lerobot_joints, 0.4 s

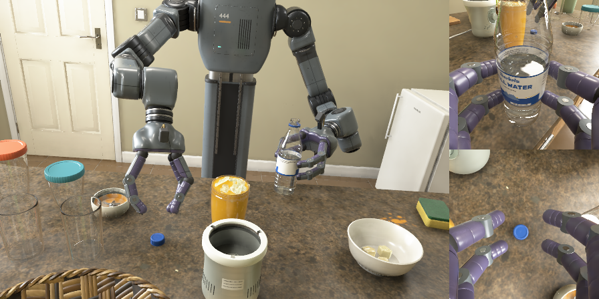R joints 67 20 -50 46 -133 63 -91, 930 -154 88, 54 7 -84, 29 -95 11, 47, tips 22 -33 176, 22 33 176, -22 33 176, -22 -33 176. L joints -3 27 0 99 -91 47 -156, 683 168 84, 67 -68 -28, -71 -70 0, 55, tips 22 35 175, 22 -39 175, -22 -35 175, -22 32 175. Torso joints 705. Camera 1575 -28 530, -91 1 -42, -2 100 6
{"right_j1.pos": 67.3, "right_j2.pos": 19.9, "right_j3.pos": -49.7, "right_j4.pos": 45.8, "right_j5.pos": -133.3, "right_j6.pos": 63.3, "right_j7.pos": -91.5, "right_grip.pos": 31, "right_thumb_x.pos": 22.0, "right_thumb_y.pos": -33.0, "right_thumb_z.pos": 176.1, "right_index_x.pos": 22.1, "right_index_y.pos": 32.9, "right_index_z.pos": 175.9, "right_middle_x.pos": -22.1, "right_middle_y.pos": 32.9, "right_middle_z.pos": 176.0, "right_ring_x.pos": -22.1, "right_ring_y.pos": -32.8, "right_ring_z.pos": 176.0, "left_j1.pos": -2.7, "left_j2.pos": 26.8, "left_j3.pos": 0.3, "left_j4.pos": 98.7, "left_j5.pos": -91.3, "left_j6.pos": 46.6, "left_j7.pos": -156.3, "left_grip.pos": 36, "left_thumb_x.pos": 22.1, "left_thumb_y.pos": 34.9, "left_thumb_z.pos": 175.3, "left_index_x.pos": 22.1, "left_index_y.pos": -38.8, "left_index_z.pos": 175.3, "left_middle_x.pos": -22.1, "left_middle_y.pos": -35.5, "left_middle_z.pos": 175.4, "left_ring_x.pos": -22.1, "left_ring_y.pos": 32.3, "left_ring_z.pos": 175.4, "t1.pos": 704.9}

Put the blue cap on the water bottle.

{"right_j1.pos": 66.6, "right_j2.pos": 15.6, "right_j3.pos": -48.9, "right_j4.pos": 37.8, "right_j5.pos": -135.8, "right_j6.pos": 56.4, "right_j7.pos": -81.6, "right_grip.pos": 31, "right_thumb_x.pos": 22.0, "right_thumb_y.pos": -33.0, "right_thumb_z.pos": 176.1, "right_index_x.pos": 22.1, "right_index_y.pos": 33.5, "right_index_z.pos": 175.9, "right_middle_x.pos": -22.1, "right_middle_y.pos": 32.7, "right_middle_z.pos": 176.0, "right_ring_x.pos": -22.1, "right_ring_y.pos": -32.6, "right_ring_z.pos": 176.0, "left_j1.pos": -3.1, "left_j2.pos": 26.4, "left_j3.pos": 0.4, "left_j4.pos": 98.4, "left_j5.pos": -90.8, "left_j6.pos": 46.4, "left_j7.pos": -157.5, "left_grip.pos": 26, "left_thumb_x.pos": 22.2, "left_thumb_y.pos": 15.1, "left_thumb_z.pos": 169.5, "left_index_x.pos": 22.1, "left_index_y.pos": -10.9, "left_index_z.pos": 167.3, "left_middle_x.pos": -22.1, "left_middle_y.pos": -6.5, "left_middle_z.pos": 166.4, "left_ring_x.pos": -22.1, "left_ring_y.pos": 4.6, "left_ring_z.pos": 166.4, "t1.pos": 705.0}
